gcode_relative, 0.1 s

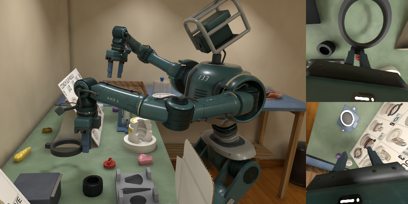R 408 -304 256, 12 5 -99, 82 56 13, 60. L 591 122 87, 1 -1 -100, -38 -92 0, 15. Base. Camera 670 922 482, -35 -90 -27, -94 35 5

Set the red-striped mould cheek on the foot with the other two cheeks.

T1 G91 G1 X7.4 Y-19.4 Z2.3 A1.1 B0.0 C-7.7 S60.3
T2 G91 G1 X0.0 Y0.0 Z0.0 A0.0 B0.0 C0.0 S0.4
